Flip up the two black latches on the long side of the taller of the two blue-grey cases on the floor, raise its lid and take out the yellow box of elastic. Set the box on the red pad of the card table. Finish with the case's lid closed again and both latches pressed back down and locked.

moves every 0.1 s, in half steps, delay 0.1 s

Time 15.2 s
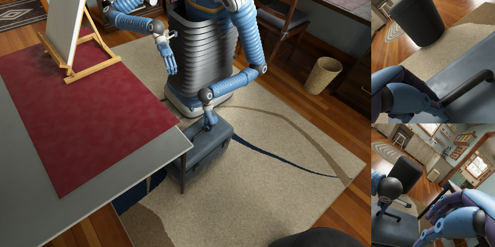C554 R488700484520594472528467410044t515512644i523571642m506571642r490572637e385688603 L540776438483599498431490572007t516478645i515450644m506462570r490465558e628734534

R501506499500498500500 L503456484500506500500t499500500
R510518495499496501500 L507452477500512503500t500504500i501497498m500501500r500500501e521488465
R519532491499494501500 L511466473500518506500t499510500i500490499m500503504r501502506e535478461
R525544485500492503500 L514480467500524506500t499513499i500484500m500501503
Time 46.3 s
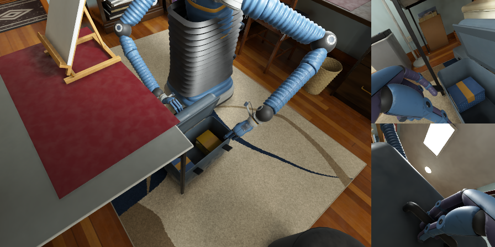C554 R499775467560539431526408471000t515532646i524548643m506545642r489549638e403702585 L570758418469593520573510568037t515496644i515422642m506465579r491468570e684662499

R488520516491500492500e513518506 L496498502e499504501
Re507508504
hold
L499500501499500499500
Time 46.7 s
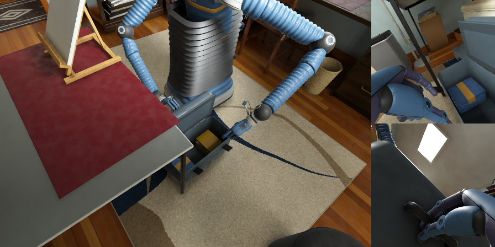C554 R497777469562534429523406475000t515532646i523548643m506544642r489549638e405705586 L569758418469593520573510568037t515496644i515422642m506465579r491468570e684662499

Rm499494495r501493497
R501500501i495482491m499495496
Li500499500
Rm500498499r500492496 Lt500509498i500488499m500498507r500500503
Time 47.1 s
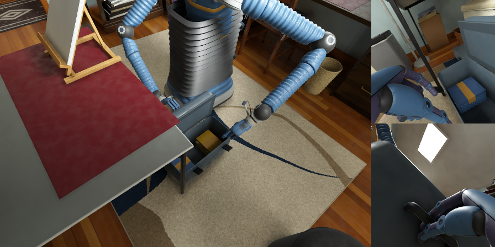C554 R498777469562534429523406475000t514532646i520548642m505543640r490549638e405705586 L569758418470593519573510568037t515496644i515422642m506465579r491468570e684662499

Ri499484493 Lt500526493i502474497m498481535r499497520
Lt500543485i506453488m497439551r497465552
L501500501t500542482i507456485m500410537r497422552
Lt500529485i505471487r498405527
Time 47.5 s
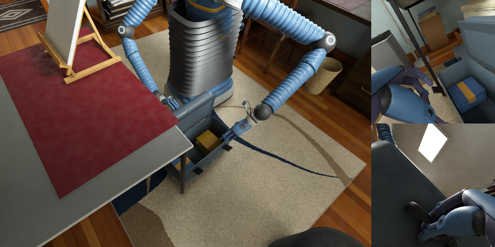C554 R497777469562534430523406475000t514532646i521548643m505543640r489548638e405705586 L569758418470593519573510568116t515535631i521377632m504410632r488437623e684662499

Lt500515491i502489493m502462496r501433500
Lt500506496i501497497m501484494
Lr501489495
L497504503499506501500t500499502i500503503m500499502r501498501e495522509
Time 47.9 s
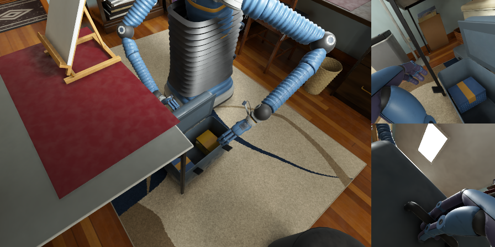C554 R497777469562534430523406474000t514532646i522548643m505543640r489548638e405705586 L570758418470593519573510568116t515549623i523365625m506367625r489369622e684662499

L492512506490528505500t500496505i500507506m500506507r500502504e480568528
Rt503519497i497483492m500499500 L486518509485550508500i500510508m500510508r500508507e470586524
L482518511482560508500t500495504i500505504m500505504r500505504
L482520511481562509500t500495504i500504503m500504502r500504503
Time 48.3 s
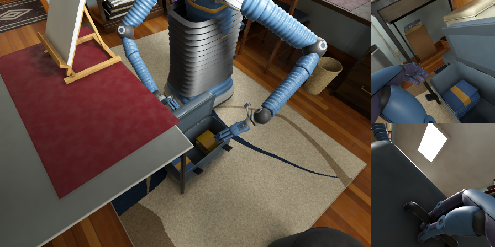C554 R498777469562534430523406474000t513532646i520548642m506543641r489548638e405705587 L567761420472594519589518541116t515545628i523374632m506375633r489373628e679676503

L484520512481562509500t500496502i500501500m500501500r500502502
L484522512482562508500t500490506i500506502m500504501
R500498500500502500500 L484520512482562508500t500501500i500501501m500500501e472518448
L484522515483562507500t499500500m500500501e474506439
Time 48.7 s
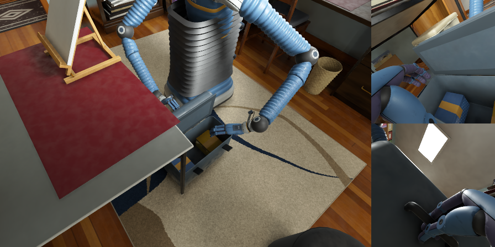C554 R498777469562534429523406474000t513532645i520548642m506543641r489548638e405705587 L564766422474595519596527494116t515537633i523378634m506377634r489375630e673684496

L487520518486562506500t500492504i500506502m500504501
L488520519488564505500t500499501i500501500m500501500
L488520522489564503500t500502500i500498500m500499500
Ri499484492r501493497 L487518523489564503500e469488424
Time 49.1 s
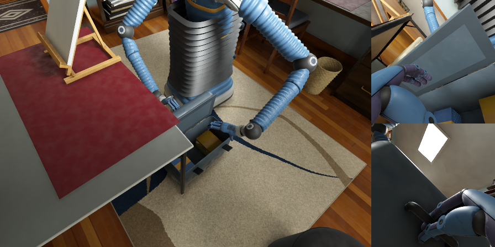C554 R498777469562534429523406474000t513532645i520548642m506543641r489548638e405705586 L561770426479596520581528449116t515537633i523378635m506378635r489375630e667685483

L487518526492564503500t500504498e468484422
L489518527493564502500e465484422
L487520529492564500500t500503498
L486520528492564500500
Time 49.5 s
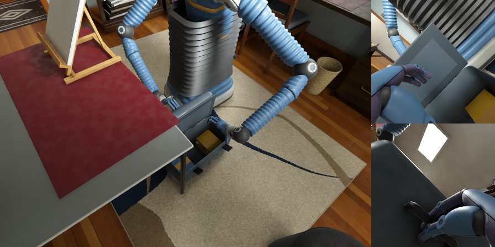C554 R498777469562535429523406474000t514532646i521548642m506543641r490548638e405705587 L559775432487597522547525415116t515539633i523376634m506376635r489375630e660682468

Ri498484493m501500500 L486522528493564502500
L484526529493564502500e450496436
L484530529493564502500e447496436
L483532528492564500500
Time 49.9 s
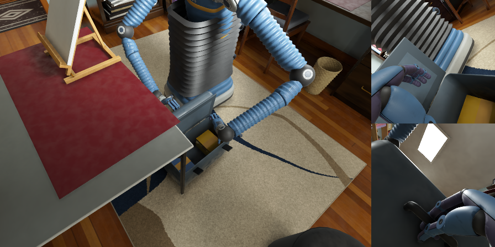C554 R497777469562535429523406474000t515531646i523548643m507544641r490548638e405705587 L556780438496598520502520402116t515540632i523376634m506376634r489375630e650680454

L482536529493564499500
L480538531494564500500
L482538529494564500500
L482538529492564500500
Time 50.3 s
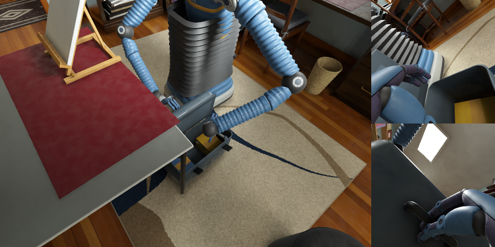C554 R497777469562535429523406474000t515531646i523548643m507544641r490548638e405705587 L553788444504599515456516412116t515540632i523376634m506376634r489375630e639687449

L479538529492564500500e445524477
L480536528493558499500e444506463
L489520515496534499500e465496471
L499508507e488498489
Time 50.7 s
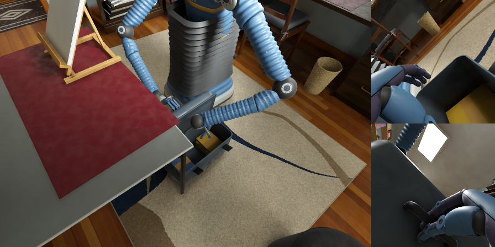C554 R497777469562534429523406474000t515531646i523548643m507544641r490548638e405705587 L549795448509599508425512435116t515540632i523376634m506376634r489375630e629690443

hold
L500500503500500500500
Rt501520497m499500500 L501510501
L507546504
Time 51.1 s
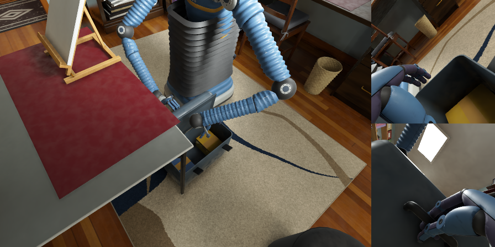C554 R497777469562535429523406474000t515531646i523548643m506544641r490548638e405705587 L550796448509599508425512435116t515540632i523376634m506376634r489375630e629690443

L515580508500502500500
L516596509
L515596508499502501500
Rm500501501 L512594508
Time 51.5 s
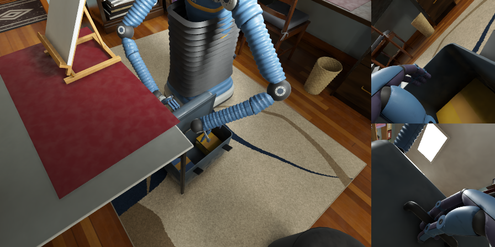C554 R497777469562535429523406474000t514531646i523548643m506544641r490548638e405705587 L553815450509599508424513436116t515540632i523376634m506376634r489375630e626699449

L510592507
Rt502519497i496486493m500494495r500494497 L506586505
L504578504
Rt502520497i497485493m500496497r500493497 L503566503
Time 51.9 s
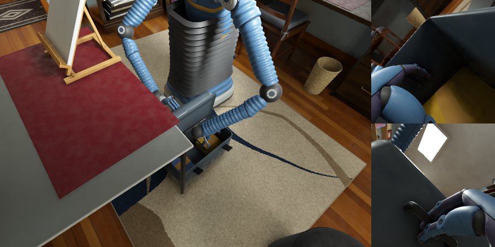C554 R498777469562535429523406474000t514530645i522548642m506542640r490548638e405705587 L554833451509599508424512436116t515540632i523376634m506377635r489375630e619708454

L503556503
L502550504m500498499
L503542503
Rm500498499r501492496 L501526501
